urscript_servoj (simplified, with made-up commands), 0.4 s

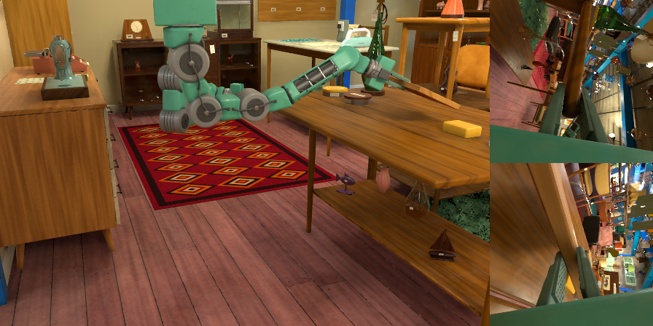R joints -9 15 63 39 149 62 -94, 772 -164 627, 91 -6 -40, 40 0 91, 18. L joints 63 -48 26 124 123 -109 49, 320 335 500, 90 -44 -4, 5 1 100, 22. Torso joints 7. Base. Camera -3 -1645 895, 12 93 -34, 99 -13 -1
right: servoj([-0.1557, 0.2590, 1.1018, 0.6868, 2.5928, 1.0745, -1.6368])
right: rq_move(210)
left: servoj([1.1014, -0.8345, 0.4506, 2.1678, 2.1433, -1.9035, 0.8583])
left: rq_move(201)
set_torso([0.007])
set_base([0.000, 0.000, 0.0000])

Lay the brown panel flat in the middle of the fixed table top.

right: servoj([-0.1945, 0.6367, 0.7987, 0.4433, 2.6837, 0.8687, -1.5912])
right: rq_move(252)
left: servoj([1.1005, -0.8339, 0.4550, 2.1709, 2.1382, -1.9066, 0.8724])
left: rq_move(211)
